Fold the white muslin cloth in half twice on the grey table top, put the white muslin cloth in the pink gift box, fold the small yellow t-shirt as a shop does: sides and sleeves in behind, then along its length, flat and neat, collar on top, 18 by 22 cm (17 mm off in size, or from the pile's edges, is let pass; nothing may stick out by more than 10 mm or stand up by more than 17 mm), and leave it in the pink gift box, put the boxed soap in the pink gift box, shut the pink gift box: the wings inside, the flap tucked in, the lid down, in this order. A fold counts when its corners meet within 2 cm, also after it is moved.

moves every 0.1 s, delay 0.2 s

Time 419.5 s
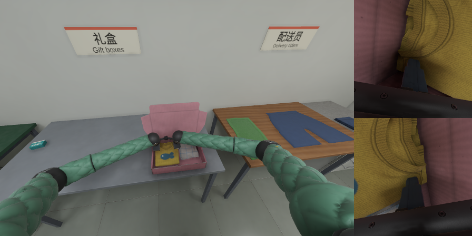C539 R494700411485590541488458590000e615624338 L461700407503590543512543410000e361633304

R501480490493500498525 L500481489493500500525
R502484486489500497500 L500484486489500500500
R502487486487501496540 L499487486486500500540
R503492486487501496500 L498491486486499500538
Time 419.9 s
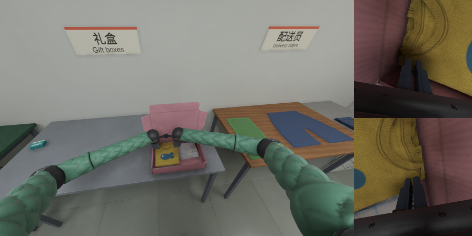C539 R494693408487593534488465593018e616621340 L461693403503593536512535407004e360630306

R502494488487500496523 L497495487487499500538
R503496490488500497500 L498498488488500500500
R502499491489500498524 L498499491489500500523
R502501491490500498500e488498507 L498500492489500500500
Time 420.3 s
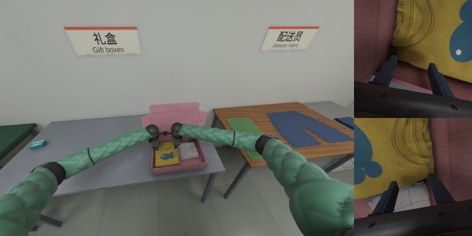C539 R495691403493599516487484598069e613618342 L460691398503598517513517402069e360628309

R501501493491500498511 L498501493491500500510
R501501496493500498500 L498501495493500500500
R501501497496500499500 L499501497496500500500
hold
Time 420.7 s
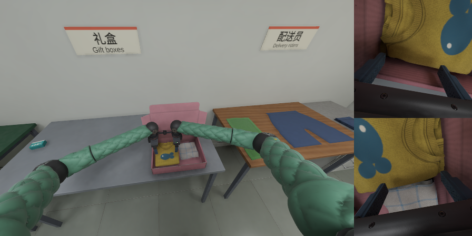C539 R496691400496600502486498599100e610618344 L459691395503600503513503401100e362628310

hold
hold
R501505499 L500506499
R500513500 L500513499
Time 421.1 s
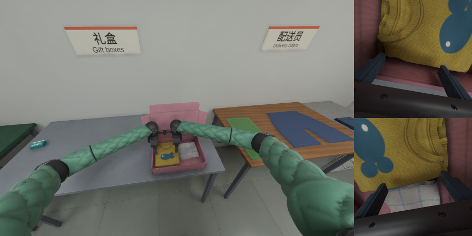C539 R496692399496600499486500599100e610618344 L459692395503600501513500401100e362628310

R500517499 L500517499
R500516499 L500516499e508504503
R501514499 L501513499
R501510499 L501509499
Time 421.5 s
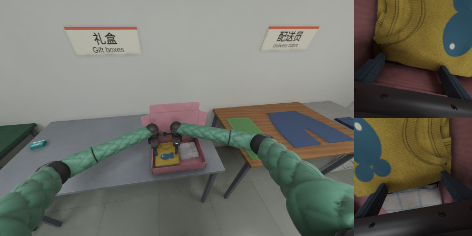C539 R496698400496600499487500599100e609620343 L458698395503600500513500401100e363629310

R500506499 L500507498
R500505499 L500506498
R500504499 L500504499
R501503499500500500497 L500503499
